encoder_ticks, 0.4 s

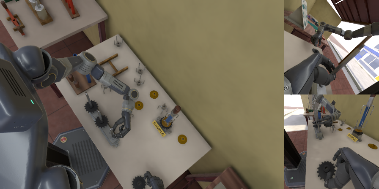R joints 66 53 -91 51 103 -91 -75, 366 -308 786, -51 20 -84, 35 94 0, 25, tips 17 19 106, 17 75 107, 6 44 74, -10 40 66, -21 39 60. L joints 31 44 -100 56 139 -81 -39, 290 -23 865, -92 -33 -20, -33 94 -4, 5, tips 15 -36 124, 24 -56 125, 6 -56 125, -10 -43 56, -21 -39 55. Torso joints 621. Base. Camera 255 -244 1946, 22 33 -92, 94 -33 10
2795,2648,1016,2629,3219,1018,1193,25,17,19,106,17,75,107,6,44,74,-10,40,66,-21,39,60,2401,2547,913,2684,3627,1131,1610,5,15,-36,124,24,-56,125,6,-56,125,-10,-43,56,-21,-39,55,621,0,0,2048

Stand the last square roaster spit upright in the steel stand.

2814,2601,999,2617,3187,1046,1161,26,17,18,107,17,75,107,6,43,74,-10,41,65,-21,39,60,2400,2546,914,2683,3626,1131,1609,10,14,-33,125,24,-60,125,6,-59,126,-11,-42,56,-21,-39,55,621,0,0,2048
